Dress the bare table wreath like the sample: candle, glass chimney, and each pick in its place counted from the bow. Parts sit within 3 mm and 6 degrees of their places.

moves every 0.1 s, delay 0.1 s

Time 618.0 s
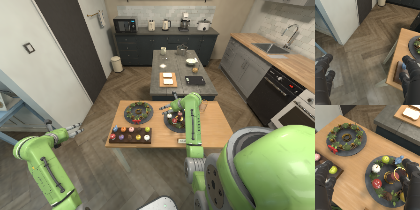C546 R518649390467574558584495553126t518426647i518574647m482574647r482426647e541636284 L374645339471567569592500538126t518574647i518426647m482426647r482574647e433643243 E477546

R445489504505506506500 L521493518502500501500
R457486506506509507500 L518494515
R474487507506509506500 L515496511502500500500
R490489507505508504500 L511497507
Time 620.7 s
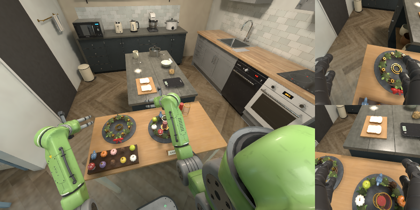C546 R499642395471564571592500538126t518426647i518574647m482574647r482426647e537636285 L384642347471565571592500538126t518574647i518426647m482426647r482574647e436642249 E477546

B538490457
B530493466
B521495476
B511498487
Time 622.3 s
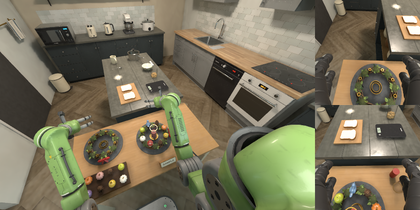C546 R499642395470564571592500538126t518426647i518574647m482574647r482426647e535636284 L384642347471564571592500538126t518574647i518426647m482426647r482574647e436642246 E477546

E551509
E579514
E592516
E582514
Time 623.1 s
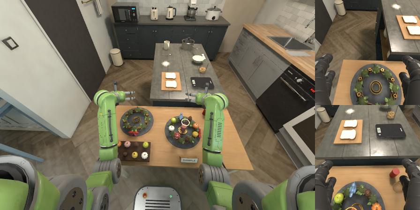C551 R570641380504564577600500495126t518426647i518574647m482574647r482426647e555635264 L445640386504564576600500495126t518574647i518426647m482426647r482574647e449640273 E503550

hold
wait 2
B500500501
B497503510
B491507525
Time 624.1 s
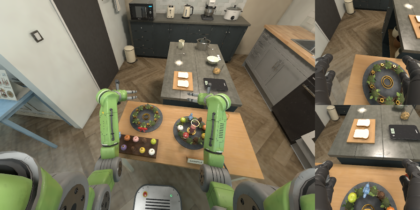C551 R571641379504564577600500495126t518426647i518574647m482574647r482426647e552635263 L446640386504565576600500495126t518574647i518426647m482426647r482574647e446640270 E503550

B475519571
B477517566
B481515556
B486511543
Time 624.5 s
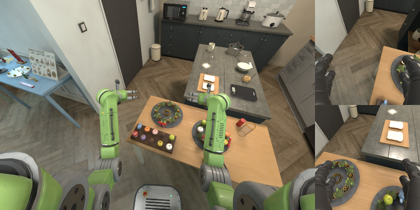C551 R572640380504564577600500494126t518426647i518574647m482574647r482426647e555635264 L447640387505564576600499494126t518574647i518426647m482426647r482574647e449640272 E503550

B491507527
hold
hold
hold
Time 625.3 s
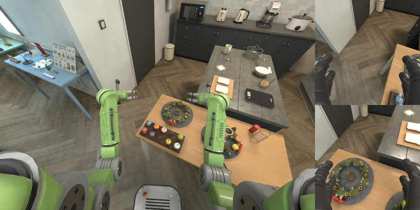C551 R571641380504564577600500495126t518426647i518574647m482574647r482426647e555635263 L446640387504564576600500494126t518574647i518426647m482426647r482574647e449640273 E503550

hold
hold
hold
B501499498
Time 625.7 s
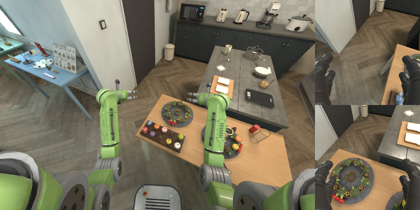C551 R571641380504564577600500494126t518426647i518574647m482574647r482426647e556635264 L446640387504564576600500494126t518574647i518426647m482426647r482574647e449640274 E503550

B504497489
B509492473
B514487456
B518482443
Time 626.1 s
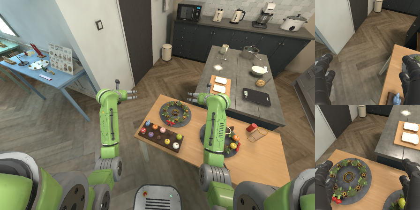C551 R572640380505564577600500494126t518426647i518574647m482574647r482426647e559635265 L447640387505564577600499494126t518574647i518426647m482426647r482574647e453640277 E503550

B522479434
B524477428
B523477429
B521479434
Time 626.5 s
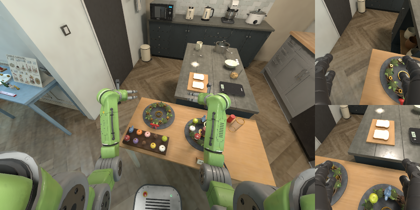C551 R572641380504564576600500494126t518426647i518574647m482574647r482426647e558634263 L447641387504565576600500494126t518574647i518426647m482426647r482574647e452640275 E503550

B518482443
B514487456
B508492472
B503497488
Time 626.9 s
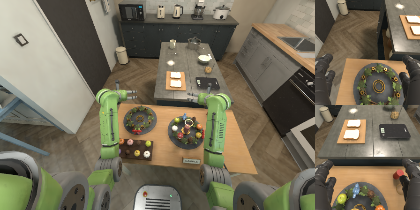C551 R571641379504564577600501495126t518426647i518574647m482574647r482426647e554635262 L446640386504564576600500495126t518574647i518426647m482426647r482574647e449640273 E503550

hold
hold
hold
hold
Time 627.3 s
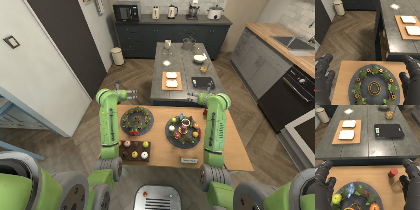C551 R571640380504564577600500495126t518426647i518574647m482574647r482426647e556635264 L446640387504564576600500495126t518574647i518426647m482426647r482574647e450640274 E503550

hold
hold
hold
hold
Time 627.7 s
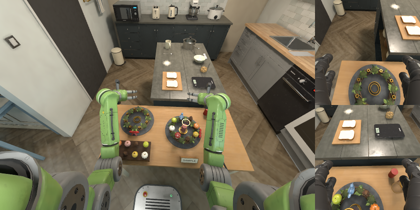C551 R571641380504564577600500495126t518426647i518574647m482574647r482426647e555635264 L446640387504564576600500494126t518574647i518426647m482426647r482574647e449640273 E503550

hold
hold
L500499499
hold
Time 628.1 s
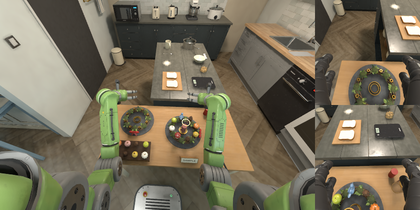C551 R571640380504564577600500495126t518426647i518574647m482574647r482426647e556635264 L446640387504564576600500494126t518574647i518426647m482426647r482574647e450640274 E503550

Re501503503 Le500503504
R500499499e501506504 Le500506505
R500498499e501508506 Le499508506
Re501508506 L499497499e499508507
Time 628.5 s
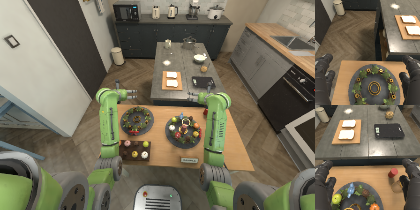C551 R571639380504564577600500495126t518426647i518574647m482574647r482426647e555634265 L446638387504564576600500494126t518574647i518426647m482426647r482574647e449640275 E503550

Re501509506 Le499509508
Re501509507 Le499510509
Re502510508 Le499510509
Re502509508 Le499509509
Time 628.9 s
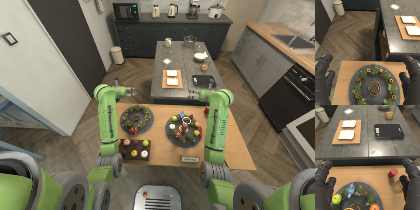C551 R571633380504564577600500494126t518426647i518574647m482574647r482426647e556633267 L446632387504564576600500494126t518574647i518426647m482426647r482574647e449639278 E503550

Re502508507 Le499508508
Re501507506 Le499507508
Re501506506 Le499506507
Re501505505 Le499505506
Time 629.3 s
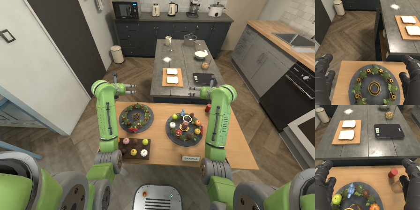C551 R571627380504564577600500494126t518426647i518574647m482574647r482426647e556631269 L446627387504564576600500494126t518574647i518426647m482426647r482574647e449637281 E503550

Re501505505 Le499504505
Re501504504 Le499504505
Re501504504 Le499504505
Re501503504 Le499503504
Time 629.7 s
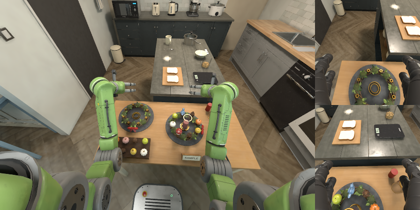C551 R571624380504564577600500495126t518426647i518574647m482574647r482426647e557630271 L446624387504564576600500494126t518574647i518426647m482426647r482574647e449636282 E503550

Re501502503 Le500502504
Re501502503 Le500502503
Re501502503 Le500502503
Re501502503 Le500502503
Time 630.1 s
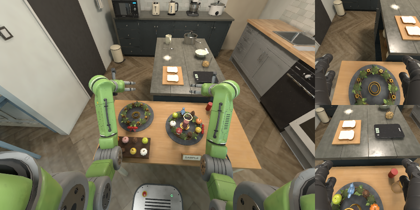C551 R571623380504564577600500495126t518426647i518574647m482574647r482426647e557629272 L446622387504564576600500494126t518574647i518426647m482426647r482574647e448635283 E503550

Re501502503 Le500502503
Re501502503 Le500501503
Re501501502 Le500501502
Re501500501 Le500501502
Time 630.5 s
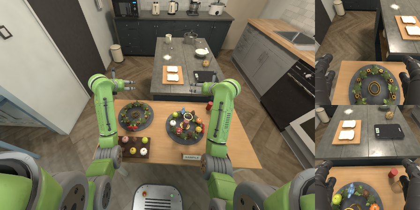C551 R571621380504564577600500495126t518426647i518574647m482574647r482426647e557629272 L446621387504564576600500494126t518574647i518426647m482426647r482574647e448634284 E503550

Re501500501 Le500501502
Re501504504
hold
hold
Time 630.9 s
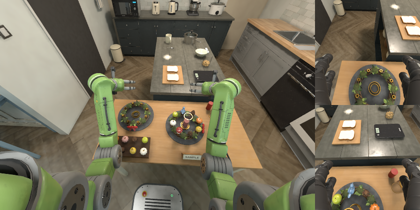C551 R571620380504564577600500495126t518426647i518574647m482574647r482426647e557628273 L446619387504564576600500494126t518574647i518426647m482426647r482574647e448634285 E503550

hold
hold
hold
hold
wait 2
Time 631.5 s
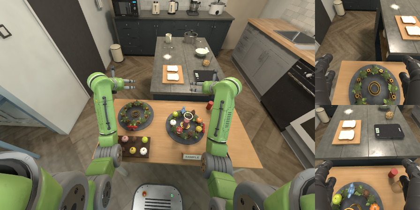C551 R571619380504564577600500495126t518426647i518574647m482574647r482426647e557628273 L446619387504564576600500494126t518574647i518426647m482426647r482574647e448634285 E503550

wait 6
R504500502499500500500t500505500i500495500m500495500r500505500 L495496498
R510502505497500500500t500511500i500490500m500490500r500510500 L489493496501499500500
R516510509495500500500t500511500i500489500m500489500r500511500 L479495494501498500500
R521521512493500500500t500509500i500489500m500489500r500511500 L470500491501497500500
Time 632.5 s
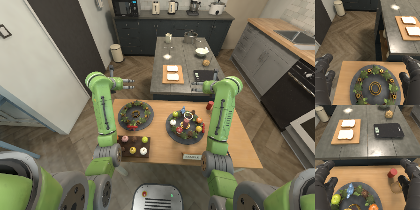C551 R574620382504566575600500495116t518434647i518566647m482566647r482434647e559626276 L443618386504564577600500495126t518574647i518426647m482426647r482574647e447633285 E503550

R526531514492500501500t500507500i500489500m500489500r500511500 L460505489502496500500
R529535516491500501500t500505500i500490500m500490500r500510500 L454508488502496500500
R530538517491500500500t500505500i500496500m500496500r500504500 L452511487502496500500
R529539517491500500500t500504500i500501500m500501500r500499500 L451510487502496500500
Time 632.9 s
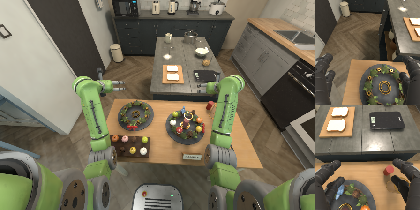C551 R585634388503575566600501495094t518443647i518553647m482553647r482447647e564624283 L426620382500562578600500500126t518574647i518426647m482426647r482574647e441636280 E503550

R530540517490500500500t500503501i500489500m500489500r500511500 L451511487502495501500
R530539517490500500500t500498500i500499500m500499500r500501500 L451511487502495501500
R530539517491500500500t500502499i500499499m500499499r500501499 L452512487502495500500
R529538517491500500500 L453511487502496500500
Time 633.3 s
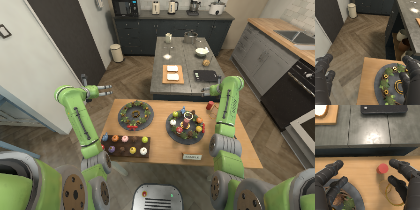C551 R598651395502584554600500495088t518445647i518549647m482549647r482451647e571618293 L406625377495560580600500506126t518574647i518426647m482426647r482574647e435638274 E503550

R526533515492500500500 L459509489502496501500
R522528512493500500500t500501500i500501500m500501500r500499500 L465507490502496501500
R517521508495500499500 L475505492
R511513505497500499500 L483503494501498500500
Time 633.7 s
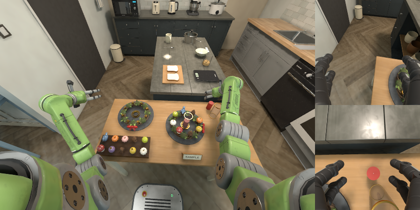C551 R608665401501590544600501495087t518448646i518551646m482551646r482449646e578608303 L389629373491558581599500512126t518574647i518426647m482426647r482574647e431638272 E503550

R505506502 L491501497
L497500498
hold
hold
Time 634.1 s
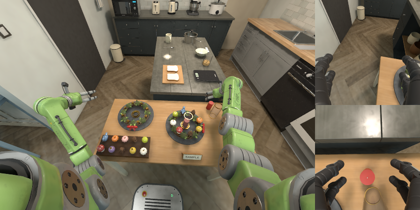C551 R610668402502591542600500495087t518448647i518552646m482552646r482448646e579607305 L386630372490557581599500513126t518574647i518426647m482426647r482574647e431638271 E503550

hold
hold
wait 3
R499506499t500506500i500494500m500494500r500506500
R499513499t500512500i500488500m500488500r500512500
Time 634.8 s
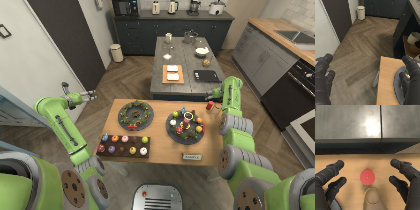C551 R610669403502591542600500495085t518450647i518551646m482551646r482449646e578607305 L386630372490557581599500513126t518574647i518426647m482426647r482574647e431638272 E503550

R499519499t500511500i500488500m500488500r500512500
R500519499t500507500i500488500m500488500r500512500
R500515499t500504500i500488500m500488500r500512500
R500509499t500505500i500488500m500488500r500512500
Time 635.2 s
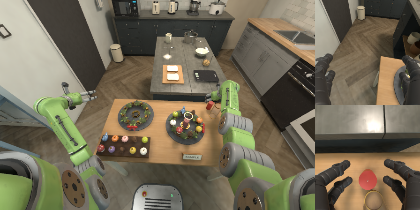C551 R610676403502591542600500495058t518461647i518536647m482536647r482464647e579607306 L386630372490557581599500513126t518574647i518426647m482426647r482574647e431638271 E503550

Rt500510500i500488500m500488500r500512500
Rt500512500i500488500m500488500r500512500
R500499498t500512500i500489500m500489500r500511500
Rt500512500i500495500m500501500r500499500
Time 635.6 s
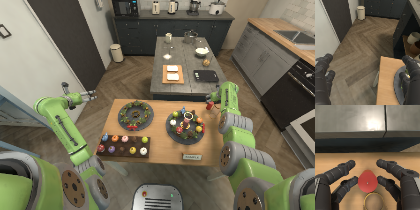C551 R610677403502591542600500495032t518474647i518522647m482525647r482475647e579607306 L386630372490557581599500513126t518574647i518426647m482426647r482574647e431638271 E503550

R500500498t500505500i500496500m500501499r500499499
Rt500505500
Rt500502499i500496499m500493498r500507498
Rt500505498i500492497m500487497r500513497
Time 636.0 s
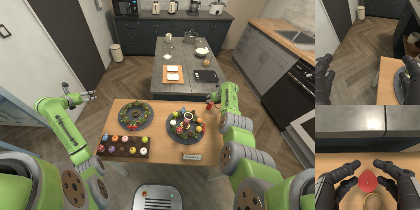C551 R610678403502591542600500495020t518481646i518518646m482526646r482474646e579607306 L386630372490557581599500513126t518574647i518426647m482426647r482574647e431638271 E503550

Rt500506497i500489496m500484496r500516496
Rt500505498
R499498498r500515496
hold
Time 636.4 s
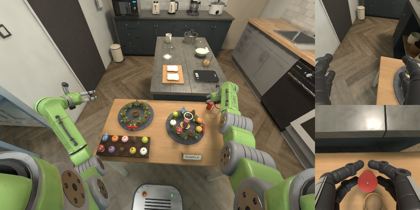C551 R610678403502591542600500495004t518487644i518507643m482524646r482475646e579607306 L386630372490557581599500513126t518574647i518426647m482426647r482574647e431638271 E503550

hold
R500498498
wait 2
R499491498
R498482498
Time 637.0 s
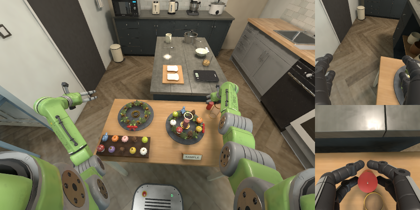C551 R610677402502591542600500495003t518487644i518507643m482524646r482475646e579607305 L386630372490557581599500513126t518574647i518426647m482426647r482574647e431638271 E503550

R495471498500499500500
R490465498500498500500
R478461499500497500500e490501498
R466463499500496500500e485503500
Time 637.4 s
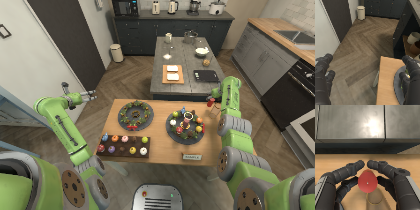C551 R605663403501590543600500498003t518487644i518507643m482524646r482476646e576608304 L386629372490557581599500513126t518574647i518426647m482426647r482574647e430638271 E503550

R455471500500495500500 Le498501502
R449480500500495500500
R445490500499495501500
R445495500499494501500
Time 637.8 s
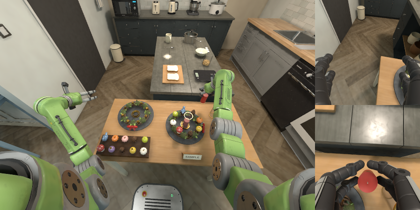C551 R585654403498590543600500505003t518487644i518507643m482524646r482476647e567610302 L386629372490557581599500513126t518574647i518426647m482426647r482574647e431638272 E503550

R445500499500494501500
R445501498500495500500
R445501497500495500500
R445501497500495500500
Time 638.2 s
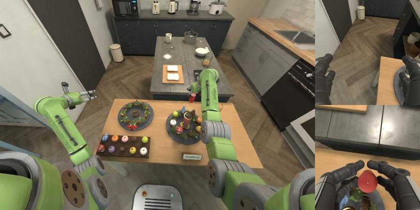C551 R562655403495591542599500512003t518487644i518507643m482524646r482476647e557613301 L386629372490557581599500513126t518574647i518426647m482426647r482574647e431638272 E503550

R445500496500495501500
R445501495500495501500
R446501494500494500500
R446501493500494500500
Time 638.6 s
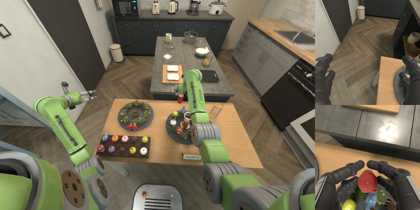C551 R539655402492591542598499520003t518487644i518507643m482524646r482476647e548614299 L386629372490557581599500513126t518574647i518426647m482426647r482574647e431638272 E503550

R447501492500495501500
R446501492500495501500
R447501491500495500500
R446501490500495500500
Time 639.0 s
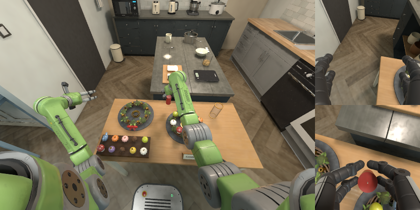C551 R516656399489591541596500527003t518487644i518507643m482524646r482476647e538613298 L386629372490557581599500513126t518574647i518426647m482426647r482574647e431638272 E503550

R447501488500495501500
R447501488500494501500e478499500 Le500499501
R447501487500494500500
R448500487500495500500
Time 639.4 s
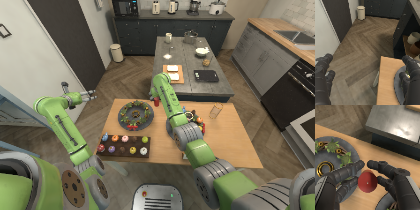C551 R493657394486591540594500534003t518487644i518507643m482524646r482476647e529613298 L386629372490557581599500513126t518574647i518426647m482426647r482574647e431638272 E503550

R448501486500495501500
R448504485500495501500
R449507485500495500500
R451510486500495500500
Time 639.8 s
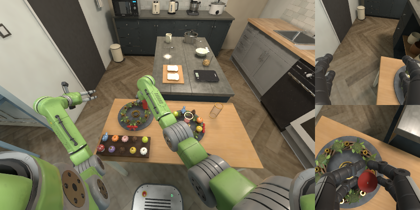C551 R471659389483591538591500541003t518487644i518507643m482524646r482475647e519609297 L386629372490557581599500513126t518574647i518426647m482426647r482574647e431638272 E503550

R459516488500495501500
R469520490501496501500
R483520494
R493516496
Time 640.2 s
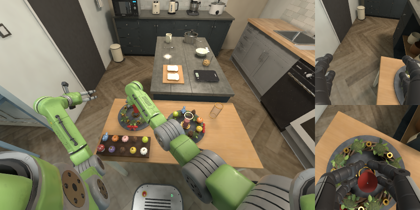C551 R457667386481591538589500545003t518487644i518507643m482524646r482475647e512607297 L387629372490557581599500513126t518574647i518426647m482426647r482574647e432638272 E503550

R499508498500499501500
hold
R502498499500500500500
hold
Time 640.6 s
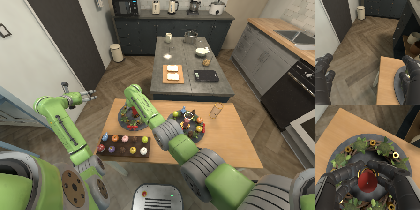C551 R456669385480591537589500546003t518487644i518507643m482524646r482475647e512607297 L387629372490557581599500513126t518574647i518426647m482426647r482574647e431638272 E503550

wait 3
R502499499
hold
hold
R502498499
hold
hold
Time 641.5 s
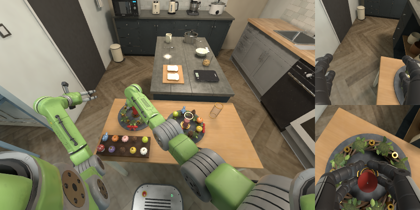C551 R457669386481591538589500546003t518487644i518507643m482524646r482475647e512607298 L386629372490557581599500513126t518574647i518426647m482426647r482574647e431638272 E503550

R501499498
R501501498
R501503499
R501505499
R501505499
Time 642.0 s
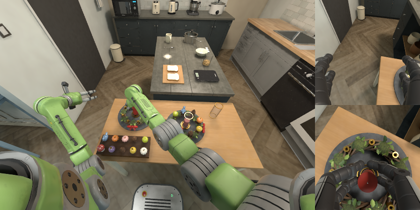C551 R456671386481591537589500546003t518487644i518507643m482524646r482475647e512607298 L386629372490557581599500513126t518574647i518426647m482426647r482574647e431638272 E503550

R502505498
R502505498
R502505498
R501504499
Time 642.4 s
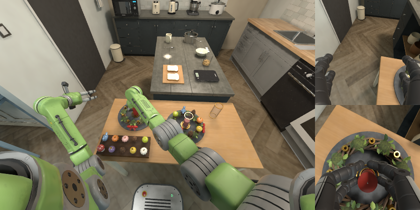C551 R457674386481591537589500546003t518487644i518507643m482524646r482475647e512608298 L386629372490557581599500513126t518574647i518426647m482426647r482574647e431638272 E503550

R501502499
hold
R501499498
hold
hold
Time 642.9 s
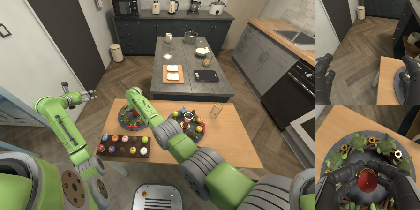C551 R456675386481591537589500546003t518487644i518507643m482524646r482475647e511608298 L386629372490557581599500513126t518574647i518426647m482426647r482574647e431638272 E503550

Rt500498501i500503501m500488497r500512497
R501499498501500501500t500490502i500513503m500497499r500503499
Rt500482503i500523504m500506500r500494500
Rt500483502i500523503m500509500r500492500
Rt500489501m500509500r500492500
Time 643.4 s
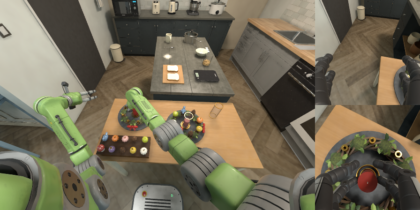C551 R456675386480590538589500546038t518472647i518526646m482529647r482471647e512609298 L386629372490557581599500513126t518574647i518426647m482426647r482574647e431638272 E503550

R502499499m500505500r500495500
Rr500498500
Ri500501500
R501497498t500497500i500503500m500503500r500497500 L501498499
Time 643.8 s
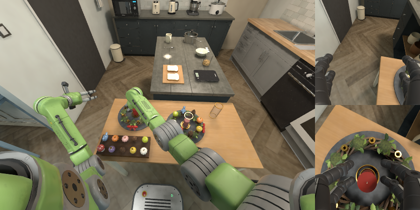C551 R457675386480590538589500546050t518467647i518533647m482533647r482467647e512609298 L386629372490557581599500513126t518574647i518426647m482426647r482574647e431638272 E503550

R501491498t500491500i500509500m500508500r500492500 L501493499
R504483498t500486500i500514500m500513500r500486500 L501490499
R514477498502501500500t500483500i500517500m500517500r500483500 L500497498
R526475498503502501500t500483500i500518500m500518500r500482500 L499505498
